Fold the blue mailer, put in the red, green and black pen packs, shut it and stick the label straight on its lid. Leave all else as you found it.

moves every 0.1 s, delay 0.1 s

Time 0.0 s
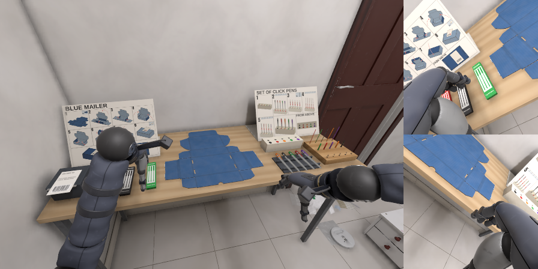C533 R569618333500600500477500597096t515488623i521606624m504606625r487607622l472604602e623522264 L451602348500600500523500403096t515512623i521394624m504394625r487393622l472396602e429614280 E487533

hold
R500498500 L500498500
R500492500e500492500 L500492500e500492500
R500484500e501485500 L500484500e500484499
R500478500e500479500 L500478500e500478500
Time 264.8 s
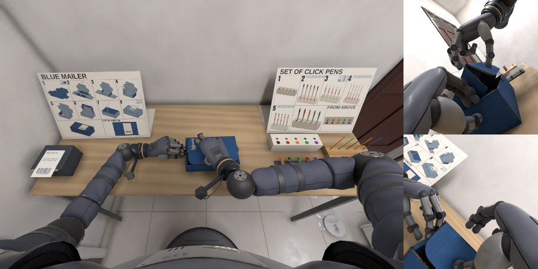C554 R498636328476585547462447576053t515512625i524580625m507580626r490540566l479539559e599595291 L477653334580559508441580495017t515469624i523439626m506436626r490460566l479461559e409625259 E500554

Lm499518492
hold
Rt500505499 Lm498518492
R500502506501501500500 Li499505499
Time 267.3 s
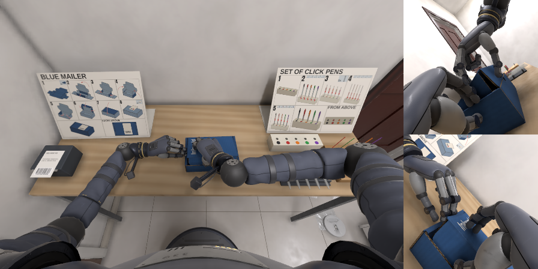C554 R497645329484595528457467584052t516513624i524581625m507580626r490540566l479539559e595593295 L478653335580559509441581495015t515469624i524439625m511438625r490460566l479461559e409625259 E500554

R502502503t498499500i500505500m500505500
R506502500497502497500t497497500i500506500
R510502497494503496500t497496500i500506500e502493504 Li499500500
R511501494492503496500t499496500 Li499499500
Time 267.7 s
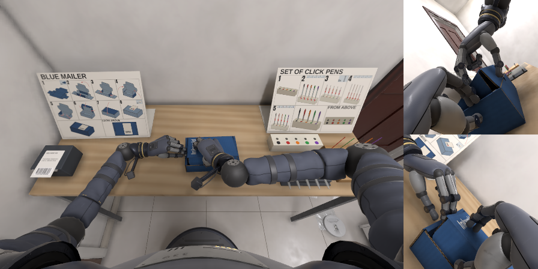C554 R498645328486595527458469585057t514513624i524585625m507584626r490540566l479539559e596593295 L478653335580559509441581495016t515469624i524439625m511438625r490460566l479461559e410625259 E500554

R510503491493503496500t501497500 Lm494521490
R507508488495502497500t502498500 Li500499501
R503513485i500497500m499496499
R501515487
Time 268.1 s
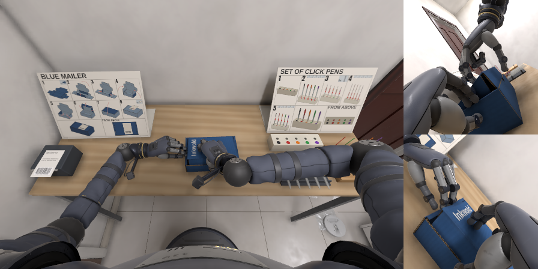C554 R502646324491598520460478589065t514509624i524589625m507589626r490540566l479539559e597591296 L478653334580559508441581495017t515469624i523438625m505437625r490460566l479461559e409625259 E500554

R500514491m499496499 Lm502522489
R500511497m500496500
R500507500
Li500501499
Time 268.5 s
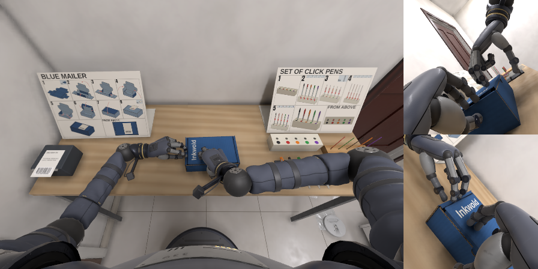C554 R503650320491598519460479589063t515508624i524586625m506586625r490540566l479539559e597595294 L478653333580559508441581497016t515469624i523437626m499438625r490460566l479461559e409625259 E500554

R499503503
hold
Li501501500
Rm500498501 L496509502497498503500t500506500i501495500m506516492
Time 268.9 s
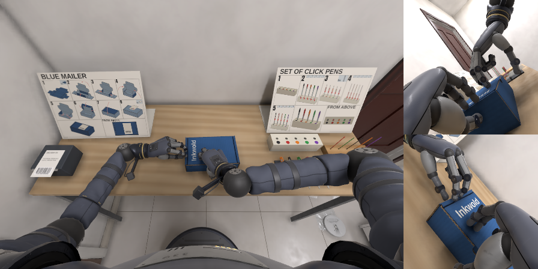C554 R503651320491598519460479589062t515508624i524586625m506585625r490540566l479539559e597595293 L478653333580559508441581497016t515469624i523437625m500438624r490460566l479461559e409625259 E500554

R499504503m500499501 L490491500496496503500i500494500m506514492
R500501503t500505500i500494500m500494500 L484474496496493503500m505513492
R501482504e503488506 L482473493497487503500m502499499
R507465506t500505500i500494500m500495500e509477509 L483483492497483504500i499500500m501485507
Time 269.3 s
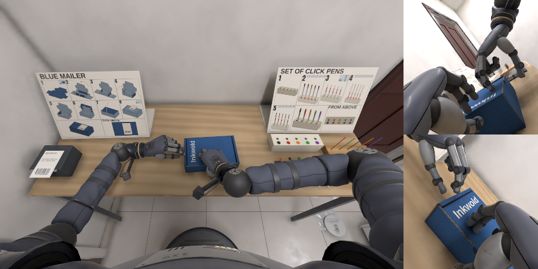C555 R503651319491598519460479589060t515509624i524585625m506582625r490540566l479539559e597595292 L475648332578562511439579491018t515474624i524432625m506451617r490460566l479461559e405624253 E500554

R523467512499500499500t500505500i500495500m500495500 L484493493496481504500i500501500m500483507
R538481516497500499500t500504500i500495500m500495500 L485496494497481503500m499488505
R546491518496500499500t500504500i500495500m500495500 L485497495497481503500
R547494517497500499500t500504500i500495500m500495500e536469477 L485497494497481503500m500498501e488490468
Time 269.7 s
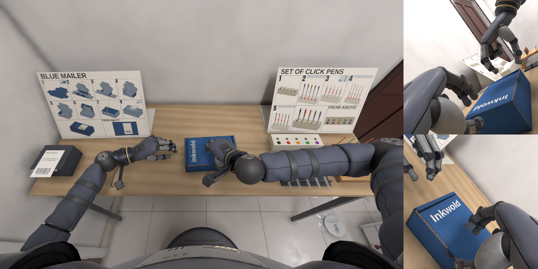C554 R512640324492598517460481590046t515515624i524577625m506575625r490540566l479539559e606584292 L467643330569567527439574471026t515474624i524432625m506434624r490460566l479461559e398622238 E500554

R547494517497500498500t500504500i500495500m500495500 L485497494497482504500
R547495517497500498500t500504500i500496500m500495500 L484498494497482504500
R547496517497500499500t500504500i500496500m500495500 L485498495497481503500
R543496516497500499500t500504500i500496500m500495500 L486498495497481503500
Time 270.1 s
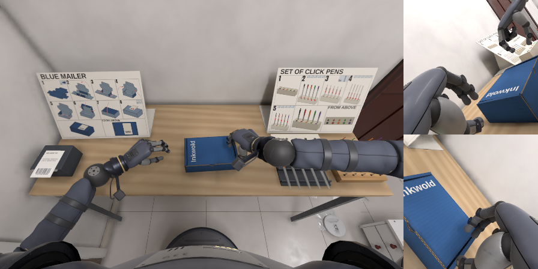C554 R532637331495599512459487590036t515520624i524571625m506569625r490540566l479539559e620572282 L460642328556572541446569452027t515475624i524432625m506433625r490460566l479461559e392617226 E500554

R526497510t500504500i500496500m500495500 L488498496497484503500
R509499504t500504500i500496500m500495500 L489498496498488502500e477477499
Rt500504500i500496500m500495500 L491497497500489501500e507501483
Rt500505500i500496500m500495500 L489497496499487502500e545527460
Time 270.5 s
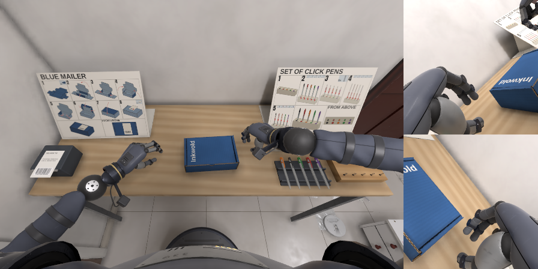C554 R543636335495599510459489591026t515524624i524567625m506563625r490540566l479539559e625566275 L454642327542576550456565438027t515475624i524432625m506433625r490460566l479461559e382607222 E500554

Rt500505500i500496500m500495500 L484497494498483503500
Rt500505500i500496500m500495500 L478498493498480504500
Rt500505500i500496500m500495500 L475499493500480504500
Rt499505500i500495500m500495500 L472500493501480503500
